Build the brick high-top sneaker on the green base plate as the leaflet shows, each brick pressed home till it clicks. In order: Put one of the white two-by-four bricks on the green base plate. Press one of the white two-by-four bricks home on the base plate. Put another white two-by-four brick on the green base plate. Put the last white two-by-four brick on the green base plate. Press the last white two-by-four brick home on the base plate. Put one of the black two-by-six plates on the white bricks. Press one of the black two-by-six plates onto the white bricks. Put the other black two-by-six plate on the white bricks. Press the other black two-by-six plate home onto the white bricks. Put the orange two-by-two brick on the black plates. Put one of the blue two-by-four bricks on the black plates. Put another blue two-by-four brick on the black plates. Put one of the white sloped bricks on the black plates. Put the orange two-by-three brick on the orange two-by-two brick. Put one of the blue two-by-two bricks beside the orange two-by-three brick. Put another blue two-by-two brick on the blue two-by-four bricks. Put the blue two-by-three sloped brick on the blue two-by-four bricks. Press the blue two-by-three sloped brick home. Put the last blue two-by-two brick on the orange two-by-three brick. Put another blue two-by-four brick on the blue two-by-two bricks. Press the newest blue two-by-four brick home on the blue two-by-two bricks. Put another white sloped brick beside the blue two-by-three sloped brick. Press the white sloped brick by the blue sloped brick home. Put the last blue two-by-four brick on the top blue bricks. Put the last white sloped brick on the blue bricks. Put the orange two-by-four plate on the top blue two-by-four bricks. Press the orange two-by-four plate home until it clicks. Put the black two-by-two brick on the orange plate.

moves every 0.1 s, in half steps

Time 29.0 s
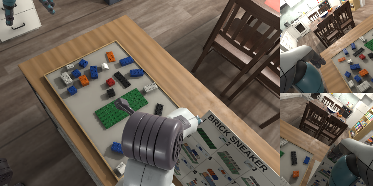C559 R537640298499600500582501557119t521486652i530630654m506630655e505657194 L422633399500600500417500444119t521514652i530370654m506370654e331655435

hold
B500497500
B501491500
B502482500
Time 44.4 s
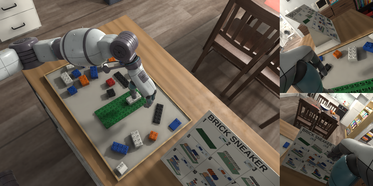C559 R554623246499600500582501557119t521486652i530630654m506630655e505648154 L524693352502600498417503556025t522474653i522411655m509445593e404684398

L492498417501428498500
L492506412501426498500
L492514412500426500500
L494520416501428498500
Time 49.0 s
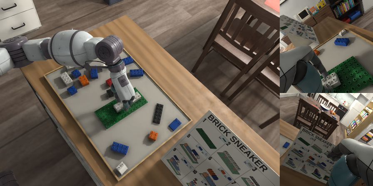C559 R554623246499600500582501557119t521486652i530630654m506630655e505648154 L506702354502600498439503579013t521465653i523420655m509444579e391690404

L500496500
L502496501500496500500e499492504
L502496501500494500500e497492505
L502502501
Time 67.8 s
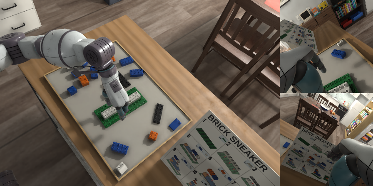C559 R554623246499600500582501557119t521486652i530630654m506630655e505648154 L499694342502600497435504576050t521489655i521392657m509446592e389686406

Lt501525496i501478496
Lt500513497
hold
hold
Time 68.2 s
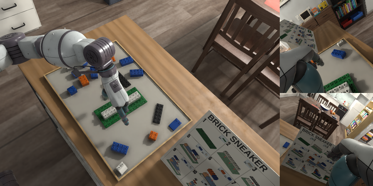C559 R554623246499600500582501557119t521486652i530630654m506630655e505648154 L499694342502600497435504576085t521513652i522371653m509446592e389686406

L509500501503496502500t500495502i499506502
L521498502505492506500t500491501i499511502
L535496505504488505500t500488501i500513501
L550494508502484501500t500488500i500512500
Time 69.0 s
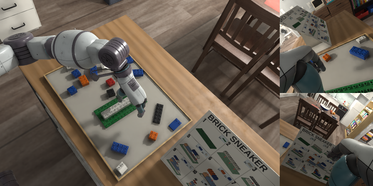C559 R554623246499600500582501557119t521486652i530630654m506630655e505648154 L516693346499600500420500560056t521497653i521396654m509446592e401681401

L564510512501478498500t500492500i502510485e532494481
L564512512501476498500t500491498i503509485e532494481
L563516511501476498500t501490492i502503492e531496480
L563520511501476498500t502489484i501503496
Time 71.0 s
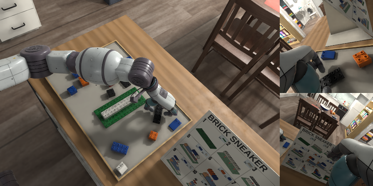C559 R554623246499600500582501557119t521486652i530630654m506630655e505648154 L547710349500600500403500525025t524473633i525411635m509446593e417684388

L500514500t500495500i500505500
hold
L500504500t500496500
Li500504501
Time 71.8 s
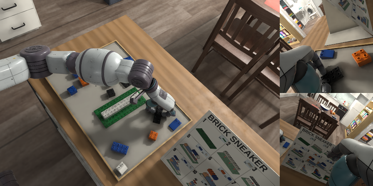C559 R554623246499600500582501557119t521486652i530630654m506630655e505648154 L547711349500600500403500525013t524466634i526419636m509446593e417684388

Lt500500499i500501499m500500499
Lt501498498i501502498m500500497
Lm500501496
L500498500t501496499i501504499m500500496
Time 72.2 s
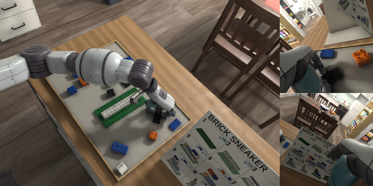C559 R554623246499600500582501557119t521486652i530630654m506630655e505648154 L547712349500600500403500525013t524466633i526419635m509446590e417684388

L500490500m500500496
L500484500t500497499i500505499
L497482501t500496499m500500497
L484480506500508500500
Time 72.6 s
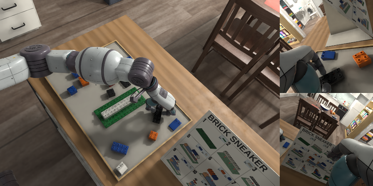C559 R554623246499600500582501557119t521486652i530630654m506630655e505648154 L547709349500600500403500525013t524466633i526420635m509446586e417683389

L467478513500520500500t500495498i501506498m500500497
L435470528500540500500
L407466541499556502500t500493497i501507497m500499497
L391472546497566501500
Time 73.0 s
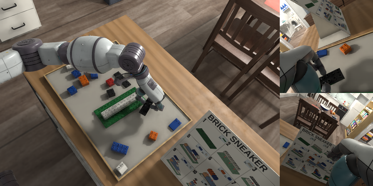C559 R554623246499600500582501557119t521486652i530630654m506630655e505648154 L531702355501600501416500554013t524466633i526420635m509445583e409682395

L392486545497566501500t500492497i501508497m500499497e438502540
L416498534498552503500
L446504522498534503500t501491497i502509497m500500498
L474514509499518504500
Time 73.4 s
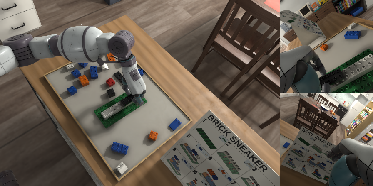C559 R554623246499600500582501557119t521486652i530630654m506630655e505648154 L516702362501600500438501579013t524466634i526420636m509444580e398683402

L492520504
L500514500
hold
hold
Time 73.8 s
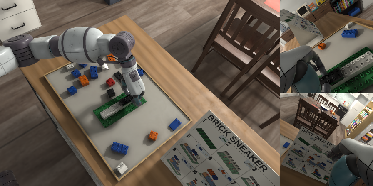C559 R554623246499600500582501557119t521486652i530630654m506630655e505648154 L515704362500600500439500579013t524466634i527420636m509445580e398684402

L500500500
L500496500500498500500
L499496502500494500500
L498498503500492500500
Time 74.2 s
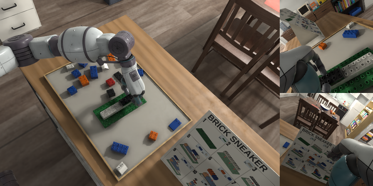C559 R554623246499600500582501557119t521486652i530630654m506630655e505648154 L515703362500600500437500578013t524466634i527420636m509445580e398684402

L499502502
L500506500
L503506499500496500500
L503504499
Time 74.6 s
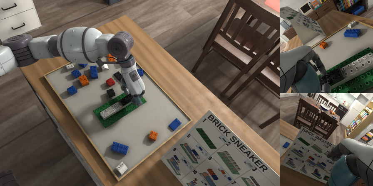C559 R554623246499600500582501557119t521486652i530630654m506630655e505648154 L515704362500600500435500576013t524466634i527420636m509445580e397684402

L499502502500502500500
L498504503498508499500
L499504502500504500500
L500506500500498500500
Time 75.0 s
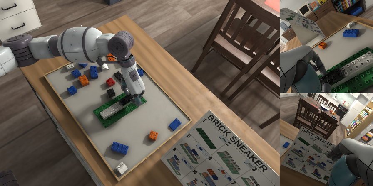C559 R554623246499600500582501557119t521486652i530630654m506630655e505648154 L515704362500600500437500577013t524466634i527420636m509445580e397685402

L499506497500496500500
hold
L500506500
L500506500
Lt501493498i500507497m500500499
Lt500498499i500502499
L500504500t500501500i500499500m500500501
Lm500500501
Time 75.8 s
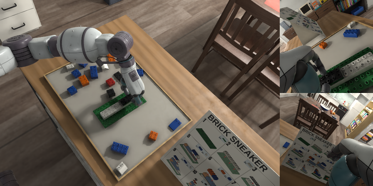C559 R553623246499600500582501557119t521486652i530630654m506630655e505648154 L515704362500600500436500577013t524466633i526420636m509445579e397685402

L502502501t500502500i500499500
L500500500i500498500
L500496500t500504501i500496500
L500486500t500506500i499493500m500501504
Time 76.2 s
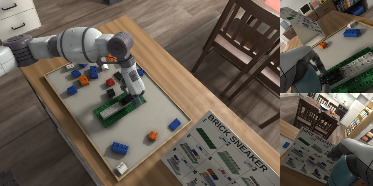C559 R554623246499600500582501557119t521486652i530630654m506630655e505648154 L515704362500600500436500577017t524468634i526418636m509445580e397685402

L503478495t501503500m500500507
L517484478m500501509
L530496463m500500507e532490485
L523506470m500500505
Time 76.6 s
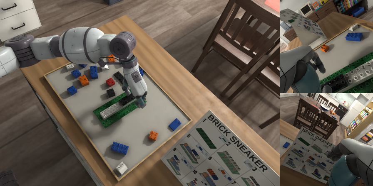C559 R553623246499600500582501557119t521486652i530630654m506630655e505648154 L518701358500600500436500577022t524472634i525412636m509446589e401683400

L510510490m500500503
L500516500m500500502
L499518502
L499524502i500501499
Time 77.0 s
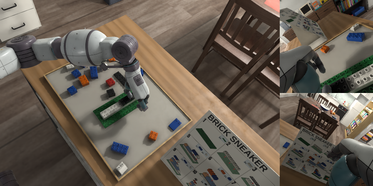C559 R553623246499600500582501557119t521486652i530630654m506630655e505648154 L519702357500600500436500577021t524470632i525412636m509446592e402683400

L502528501t500501501
L502532501
L502536501t500502503
L502540501
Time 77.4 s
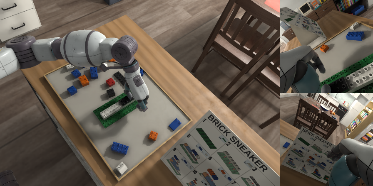C559 R553622246499600500582501557119t521486652i530630654m506630655e505648154 L519703357500600501436499576020t523469630i525413635m509446592e402684400

L503546502t501503505
L506552499t501504506
L507554497
L504554501t502506507
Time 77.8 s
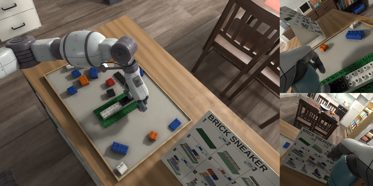C559 R552622246500600500582500557119t521486652i530630654m506630655e505648154 L519704357500600502435498576019t523469629i525413635m509446592e402684400

L502554504t502506508
L503554502t502507508
L507550497t503508509
L507536497t503509510
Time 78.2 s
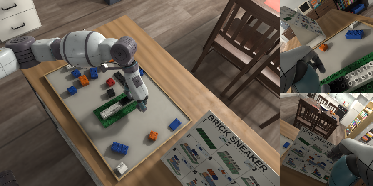C559 R552622245499600500582500557119t521486652i530630654m506630655e505648154 L519704357500600502435498576019t523469629i525413635m509446592e402684400

L506520499t503509510
L503506502
L501492506t503510507i499498500
L502482518
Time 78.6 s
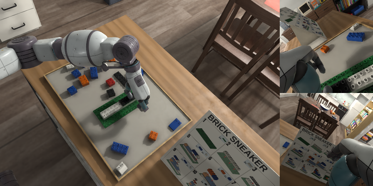C559 R554623246499600500582501557119t521486652i530630654m506630655e505648154 L520702356499600501436499577024t525473637i525412635m509446592e403683399

L501474530t501508503
L501478523t499497496e498482506
Lt498494495
Lt498494494
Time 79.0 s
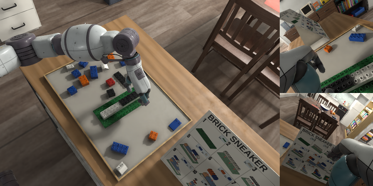C559 R553623246499600500582501557119t521486652i530630654m506630655e505648154 L520698361500600500436500577028t525477636i525411635m509446592e403680400

hold
L501500503500498500500t499501498i500501500
L497500508500490500500t500498500i500502500
L493500514500478500500i500501500
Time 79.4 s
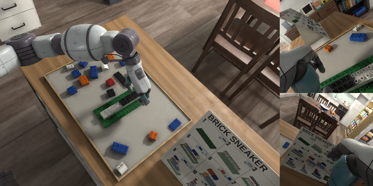C559 R554623246499600500582501557119t521486652i530630654m506630655e505648154 L520698361500600500433500575025t524475633i525412635m509446592e402681401

L486498524500458500500t500495499i500503499m500500498
L481498535500440500500t500499500i500501500m500500501
L478502543501428498500t500499500i500502500m499500500
L476506546501422498500i500499501m500500501
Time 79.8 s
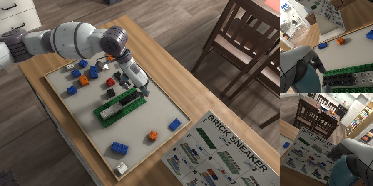C559 R554623246499600500582501557119t521486652i530630654m506630655e505648154 L516698368499600500409499542021t524471633i525413635m509446592e391681406

L474508548501420498500
L474512548500420500500e456498518
L476516546500420500500
L476520546503422499500
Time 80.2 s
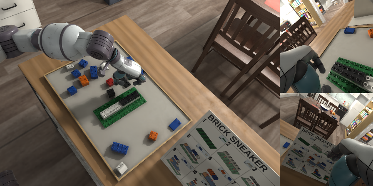C559 R554623246499600500582501557119t521486652i530630654m506630655e505648154 L511700378500600499401500484021t524471633i525413635m509446592e382681410

L477522545503426499500
L480522540502432501500
L487518530502448501500e508502496
L490512518503466502500
